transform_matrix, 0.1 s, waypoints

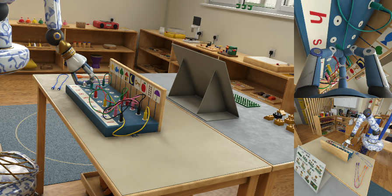R 286 -436 833, 54 -38 -75, 61 -43 66, 2, tips 0 -7 130, 9 3 133, -9 3 133. Base. Camera -654 -1544 1244, 73 61 -30, 66 -74 12
matrix: 0.574 0.612 0.544 0.286 0.819 -0.432 -0.379 -0.436 0.003 0.663 -0.749 0.833; gripper: 0.002; thumb: 0.000 -0.007 0.130; index: 0.009 0.003 0.133; middle: -0.009 0.003 0.133
base: 0.000 0.000 0.000

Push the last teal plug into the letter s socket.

matrix: 0.579 0.609 0.542 0.286 0.815 -0.435 -0.382 -0.436 0.003 0.663 -0.749 0.833; gripper: 0.000; thumb: 0.000 -0.006 0.129; index: 0.000 0.000 0.126; middle: 0.001 -0.001 0.125
